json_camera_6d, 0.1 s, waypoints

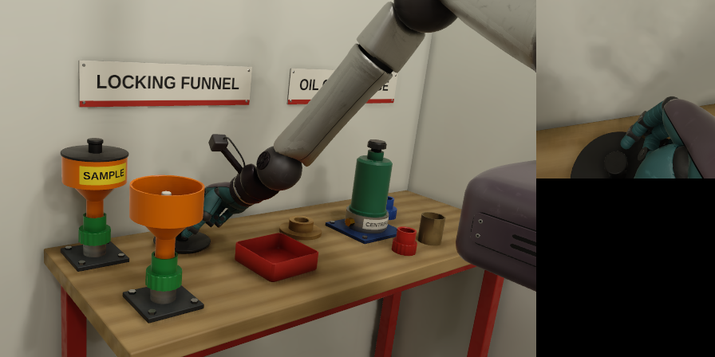R -153 93 1042, -68 73 7, -19 -27 94, 21, tips 15 22 125, 15 72 125, 6 44 74, -10 40 66, -22 39 59. Base. Camera 408, 9 -96 -26
{"arm": {"position": [-0.153, 0.093, 1.042], "rotation": [-0.711, -0.624, -0.325, -0.192, -0.273, 0.943], "gripper": 0.021, "thumb": [0.015, 0.022, 0.125], "index": [0.015, 0.072, 0.125], "middle": [0.006, 0.044, 0.074], "ring": [-0.010, 0.040, 0.066], "little": [-0.022, 0.039, 0.059]}, "base": [0.000, 0.000, 0.000]}

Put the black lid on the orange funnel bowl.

{"arm": {"position": [-0.159, 0.100, 1.043], "rotation": [-0.711, -0.624, -0.324, -0.190, -0.274, 0.943], "gripper": 0.012, "thumb": [0.015, 0.028, 0.125], "index": [0.015, 0.066, 0.125], "middle": [0.006, 0.044, 0.074], "ring": [-0.010, 0.040, 0.066], "little": [-0.021, 0.039, 0.060]}, "base": [0.000, 0.000, 0.000]}
